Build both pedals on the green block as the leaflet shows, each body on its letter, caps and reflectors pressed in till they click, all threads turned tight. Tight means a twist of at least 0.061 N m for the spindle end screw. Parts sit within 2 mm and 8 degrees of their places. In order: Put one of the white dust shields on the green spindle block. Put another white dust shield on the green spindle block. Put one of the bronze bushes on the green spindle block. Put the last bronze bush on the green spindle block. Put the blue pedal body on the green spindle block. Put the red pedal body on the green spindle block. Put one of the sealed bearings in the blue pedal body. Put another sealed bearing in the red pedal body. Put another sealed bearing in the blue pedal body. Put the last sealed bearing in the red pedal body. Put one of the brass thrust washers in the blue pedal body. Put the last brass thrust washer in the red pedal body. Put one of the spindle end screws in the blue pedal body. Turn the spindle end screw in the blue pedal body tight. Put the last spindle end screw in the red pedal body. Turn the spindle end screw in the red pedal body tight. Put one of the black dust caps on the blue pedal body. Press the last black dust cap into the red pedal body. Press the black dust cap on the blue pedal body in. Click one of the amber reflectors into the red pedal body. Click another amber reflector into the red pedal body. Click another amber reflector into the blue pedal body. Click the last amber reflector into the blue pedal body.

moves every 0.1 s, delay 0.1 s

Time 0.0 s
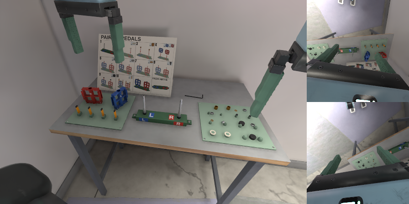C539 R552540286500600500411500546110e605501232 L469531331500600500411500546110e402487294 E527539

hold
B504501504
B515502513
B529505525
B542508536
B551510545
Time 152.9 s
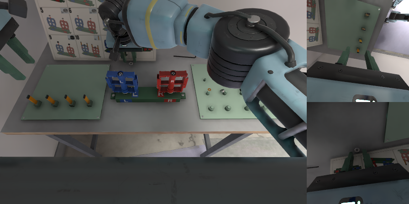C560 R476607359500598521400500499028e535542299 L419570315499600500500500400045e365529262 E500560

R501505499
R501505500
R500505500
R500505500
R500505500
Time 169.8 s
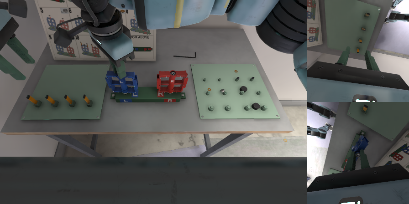C560 R476581320500600500436500577015e551525302 L419570315499600500500500400045e365529262 E500560

R497502498
R499502500
R502501503
R501501501
R497502498
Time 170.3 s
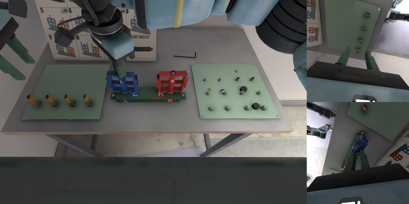C560 R476581321500600500436500576015e551525302 L419570315499600500500500400045e365529262 E500560

R499502500
R502501503
R501502501
R497502498
R499502500
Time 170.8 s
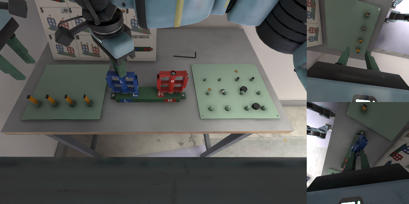C560 R476581321500600500436500577015e551525302 L419570315499600500500500400045e365529262 E500560

R502502503
R501502502
R498502499
R499502500
R502502502
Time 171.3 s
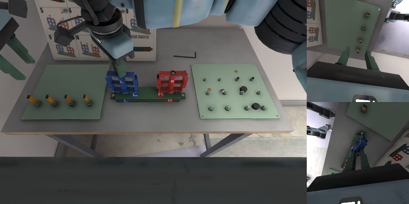C560 R475581321500600500436500577015e550525302 L419570315499600500500500400045e365529262 E500560

R500501501
R497502499
R499502500
R503502502
R503502501
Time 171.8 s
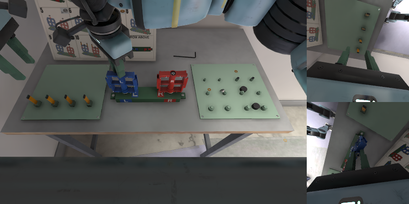C560 R475581321500600500436500577015e550525302 L419570315499600500500500400045e365529262 E500560

R501503498
hold
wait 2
R500500500500500500500
hold
hold
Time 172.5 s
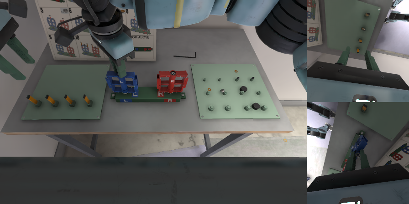C560 R476581320500600500436500577015e551525302 L419570315499600500500500400045e365529262 E500560

hold
R500500500500500500510
R500500500500500500508
hold
hold
hold
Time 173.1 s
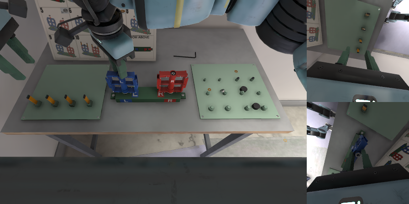C560 R476581320500600500436500577023e551525302 L419570315499600500500500400045e365529262 E500560

hold
R500500500500500500486
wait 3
R500501501500500500494
hold
hold
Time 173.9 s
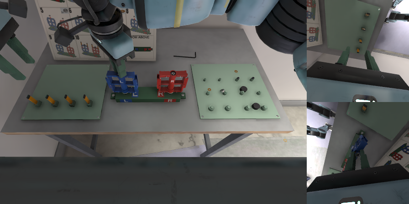C560 R476581321500600500436500577015e551525302 L419570315499600500500500400045e365529262 E500560

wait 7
R500501500
hold
R499502500
hold
R500502501
R501501501
R501502500
R501502499
R501501498
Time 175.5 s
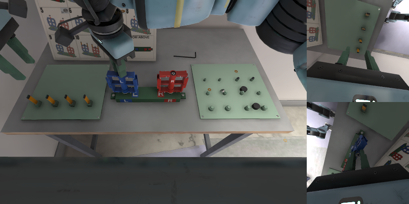C560 R476581321500600500436500577015e551525302 L419570315499600500500500400045e365529262 E500560

R500501499499500500500
R499502501
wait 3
R500502500
R499502499
R498502499
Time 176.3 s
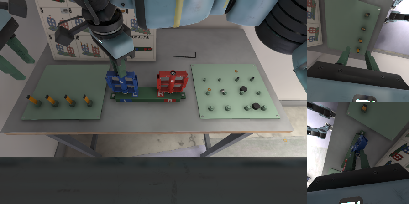C560 R476581321500600500436500577015e551525302 L419570315499600500500500400045e365529262 E500560

hold
R498501500
R499501501
R500502502
hold
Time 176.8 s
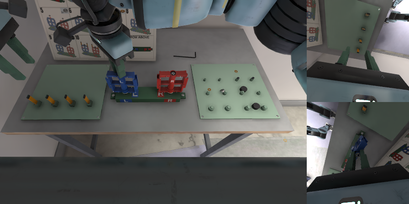C560 R476581321500600500436501577015e550525302 L419570315499600500500500400045e365529262 E500560

R501501502
R502502502
R502502501
R502501500
R502502499
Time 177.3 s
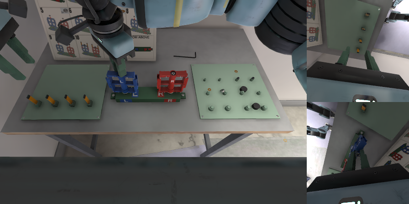C560 R476581321500600500436500577015e551525302 L419570315499600500500500400045e365529262 E500560

R502502498
hold
R500501499
R499501498
hold
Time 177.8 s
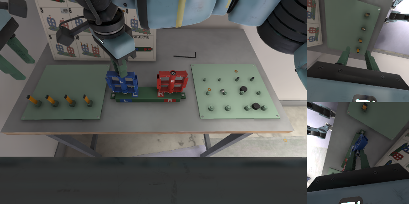C560 R477581321500600500436500577015e552525302 L419570315499600500500500400045e365529262 E500560

R499501498
R498502498
R497501499
hold
R499502500
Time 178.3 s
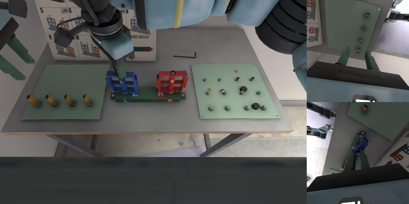C560 R476581320500600500436500577015e551525302 L419570315499600500500500400045e365529262 E500560

R499502501
R499502502
R499501502
R499501502
R500502502
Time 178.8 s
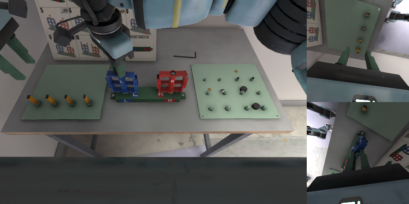C560 R475581321500600500436500577015e550525302 L419570315499600500500500400045e365529262 E500560

R500501502
R501501502
R502502501
hold
R502501501
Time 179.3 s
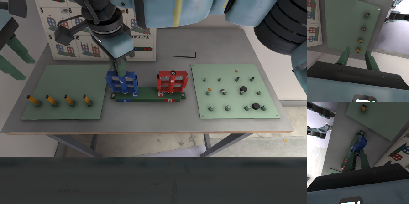C560 R476581321500600500436500577015e551526302 L419570315499600500500500400045e365529262 E500560

R502501500
R502501500
R502502499
hold
R500501499
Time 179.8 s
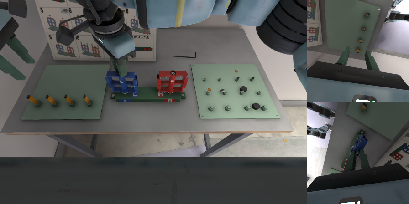C560 R477581321500600500436500577015e552525302 L419570315499600500500500400045e365529262 E500560

R500501498
R499501498
R498501499
hold
R498501500
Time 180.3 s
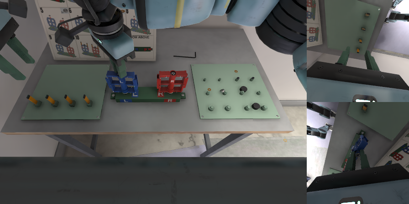C560 R476581320500600500436500577015e551525302 L419570315499600500500500400045e365529262 E500560

R499502501
R500502502
R501501501500502500500
hold
R500501501500499500500
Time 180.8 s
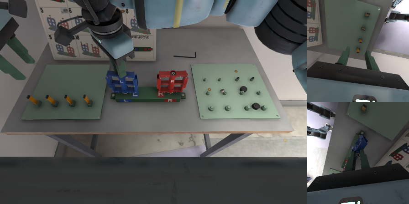C560 R476581321500600500437500578015e551525302 L419570315499600500500500400045e365529262 E500560

R500502501500496500500
R501501501
R501501500500501500500
R500502500500503500500
R500501500500503500500
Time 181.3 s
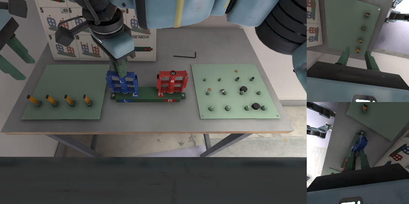C560 R476581321500600500436500576015e551526302 L419570315499600500500500400045e365529262 E500560

R500501500500500500500
R500501500500497500500
R501501500500497500500
R500502499500500500500
R500501499500503500500
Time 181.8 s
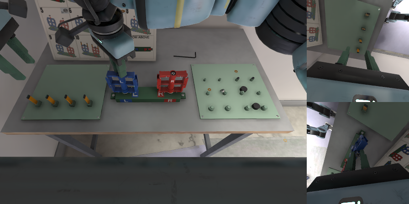C560 R476581321500600500434500576015e551526302 L419570315499600500500500400045e365529262 E500560

R499501500500503500500
hold
R499502500500498500500
R499501499500496500500
R500501500
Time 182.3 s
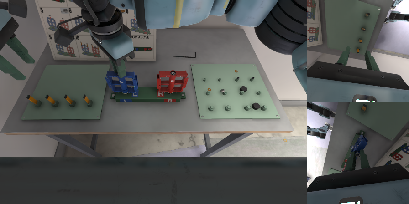C560 R476581321500600500435500576015e551525302 L419570315499600500500500400045e365529262 E500560

R500501501500502500500
R499501501500504500500
R500502501
R501501502500499500500
R501501501500497500500
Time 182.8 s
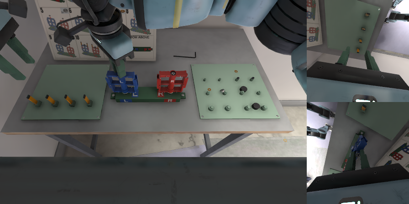C560 R476581321500600500437500577015e551526302 L419570315499600500500500400045e365529262 E500560

R501502501
R501501500500501500500
R502501500500503500500
hold
R501501500500500500500
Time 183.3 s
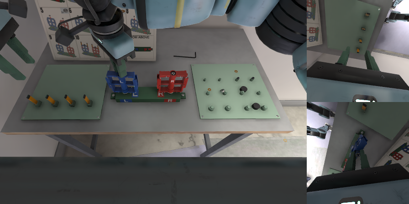C560 R476581321500600500437500577015e551526302 L419570315499600500500500400045e365529262 E500560

R500502499500497500500
R499501498
hold
R499502499499503500500
R498501499
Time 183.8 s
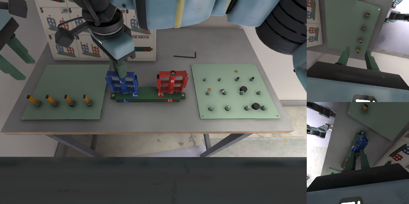C560 R476581320500600500435500576015e551526302 L419570315499600500500500400045e365529262 E500560

hold
R499502500500498500500
R499502501500496500500
R499501502500498500500
R499501502500502500500
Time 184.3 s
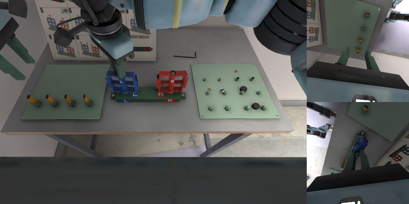C560 R476581320500600500434500575015e551526302 L419570315499600500500500400045e365529262 E500560

R500501502500504500500
hold
R501501501500498501500
R502502501500496500500
hold
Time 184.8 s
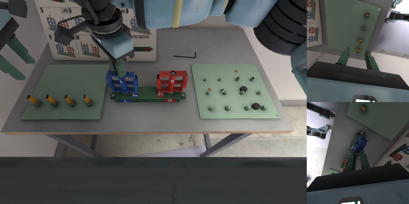C560 R476581321500600500435500576015e551526302 L419570315499600500500500400045e365529262 E500560

R501501500500501500500
R501501500500504500500
R502501501
R502501500500499500500
R501501499500496500500
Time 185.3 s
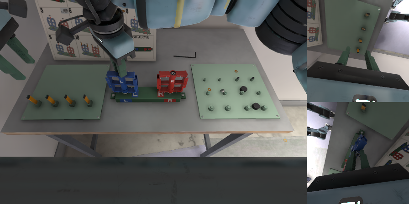C560 R476581321500600500437500578015e551526302 L419570315499600500500500400045e365529262 E500560

hold
R500502499500501500500
R499501498500503500500
R499501498500503500500
R500502498500500500500
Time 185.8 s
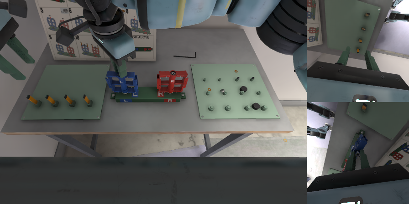C560 R476581321500600500437500577015e552526302 L419570315499600500500500400045e365529262 E500560

R499501498500497500500
R499501499499497500500
R498501500499499500500
R499501500500502500500
R499502500500504500500
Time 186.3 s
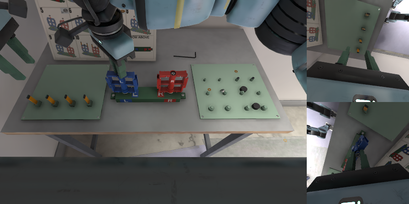C560 R476581320500600500435500576015e551526302 L419570315499600500500500400045e365529262 E500560

R499501500500501500500
R499501501500498500500
R499501502500496500500
R499501502500498500500
R500501501500502500500
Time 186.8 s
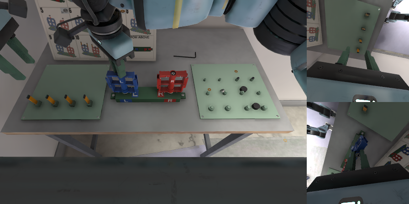C560 R476581321500600500434500575015e551526302 L419570315499600500500500400045e365529262 E500560

R501502501500504500500
R502501501
R502501501500499500500
R501501500500496500500
hold
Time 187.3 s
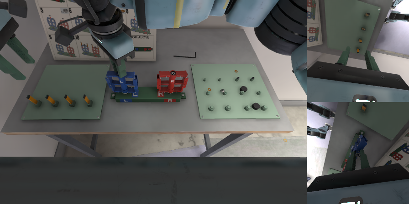C560 R476581321500600500436500576015e551526302 L419570315499600500500500400045e365529262 E500560

R500502500500501500500
R500501500500504500500
hold
R500501499500500500500
R500502499500497500500
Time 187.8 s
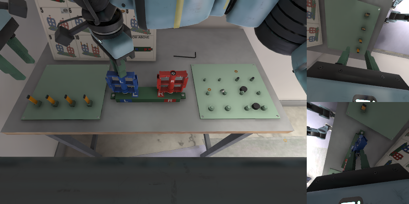C560 R476581321500600500437500577015e551526302 L419570315499600500500500400045e365529262 E500560

R500501500500497500500
R500501500499500500500
R500501500500503500500
R499502500500503500500
R500501501500500500500
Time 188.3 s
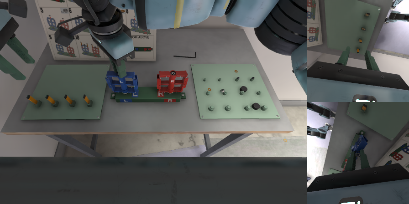C560 R476581321500600500436500577015e551526302 L419570315499600500500500400045e365529262 E500560

R500501500500497500500
R499501500500497500500
R499501501
R500501501500502500500
R500501500500504500500
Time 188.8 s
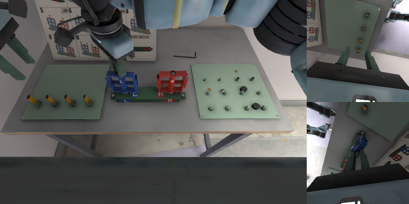C560 R476581321500600500435500576015e551526302 L419570315499600500500500400045e365529262 E500560

R500502501
R501501501500498500500
R501501501500496500500
R501501500
R501502500500502500500
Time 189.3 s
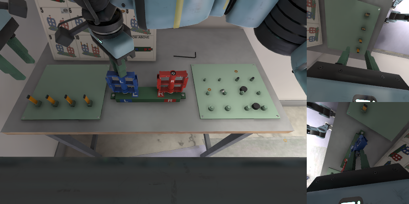C560 R476581321500600500434500575015e551526302 L419570315499600500500500400045e365529262 E500560

R501501500500504500500
hold
R500501499500499500500
R500501499500497500500
R500501499
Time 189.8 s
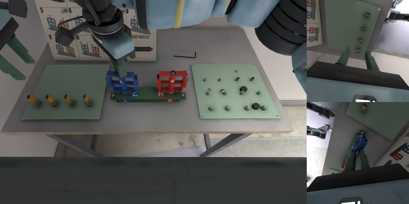C560 R476581321500600500436500577015e551526302 L419570315499600500500500400045e365529262 E500560

R499501499500500500500
R499501499500503500500
R498501500
hold
R498501501500497500500
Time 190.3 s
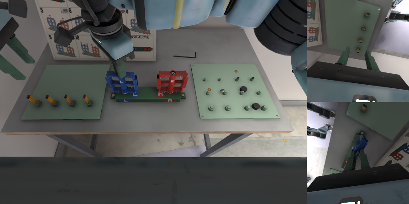C560 R476581320500600500437500577015e551526302 L419570315499600500500500400045e365529262 E500560

R499501501
R500501502
R501501502500502500500
R501502502500504500500
hold
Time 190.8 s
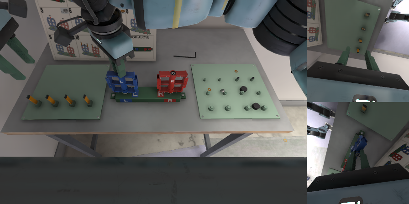C560 R476581321500600500436500577015e551526302 L419570315499600500500500400045e365529262 E500560

hold
hold
R500500500
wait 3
R500500500500500500510
R500500500500500500508
hold
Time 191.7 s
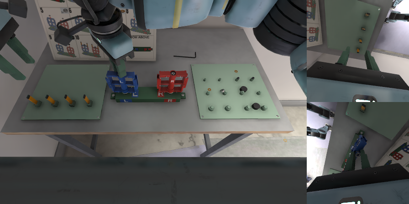C560 R476581321500600500437500578024e551526302 L419570315499600500500500400045e365529262 E500560

hold
hold
hold
R500500501500500500486
hold
hold
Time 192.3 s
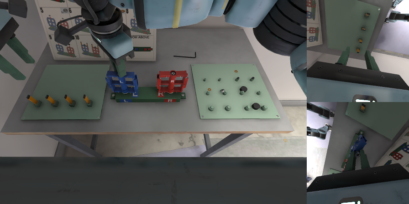C560 R476581321500600500437500578015e551526302 L419570315499600500500500400045e365529262 E500560

hold
R500500499500500500494
hold
R500500500
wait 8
R500500500500499500500
R500501500500498500500
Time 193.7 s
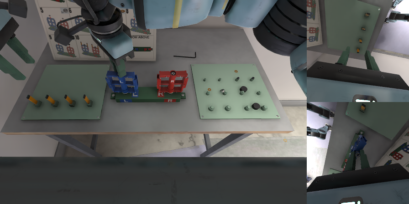C560 R476581321500600500437500578015e551526302 L419570315499600500500500400045e365529262 E500560

R500502500
R500503500
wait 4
R499502499
R499502500
R500502501
hold
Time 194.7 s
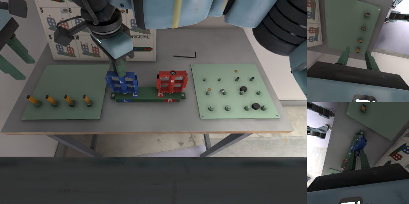C560 R476581321500600500436500577015e550526302 L419570315499600500500500400045e365529262 E500560

R501503501
R502502501
R503502500
R502503499
R500503499
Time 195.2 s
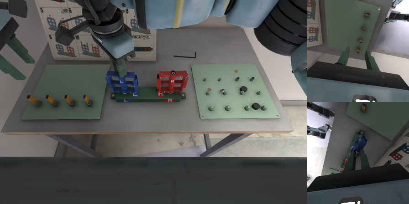C560 R476581321500600500436500577015e551526302 L419570315499600500500500400045e365529262 E500560

R499502498
R498502498
R498502500
R498503501
R498502501
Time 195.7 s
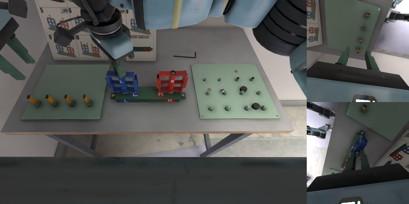C560 R476581321501600500436500577015e550526302 L419570315499600500500500400045e365529262 E500560

R498502501
R499502502
R500502502
R500502503
R500502504
R501502504
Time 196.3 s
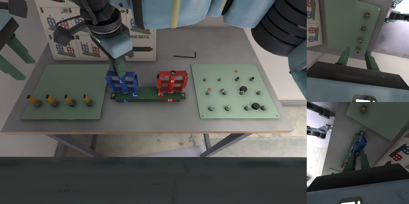C560 R475581321501600500436501577015e550526302 L419570315499600500500500400045e365529263 E500560

R501502505
R501502504
R501502503
R500502501
R500502500
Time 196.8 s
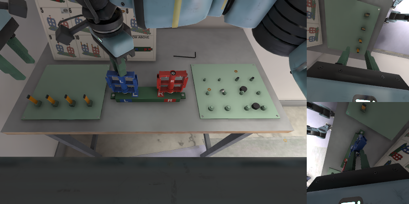C560 R476581322500600500436501577015e551526302 L419570315499600500500500400045e365529263 E500560

R501502500
R501502499
hold
hold
hold
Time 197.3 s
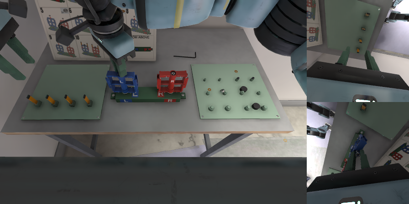C560 R476581321500600500436500577015e551526302 L419570315499600500500500400045e365529262 E500560

R501502501
R502502500
hold
R502502499
R502502499
R501502499
R499502498
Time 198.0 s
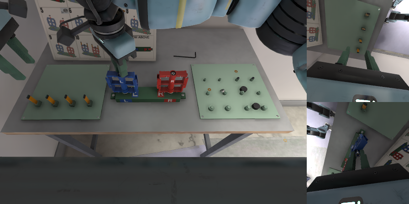C560 R477581321500600500436500577015e552526302 L419570315499600500500500400045e365529262 E500560

hold
R499502498
R499502498
R498502498
R497502499
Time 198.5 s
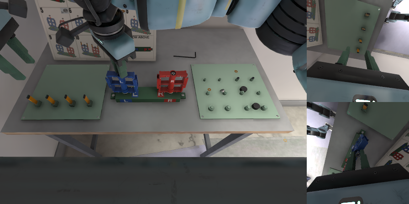C560 R477581320500600500436500577015e552526302 L419570315499600500500500400045e365529262 E500560

hold
R499502501
R499502501
R498502502
hold
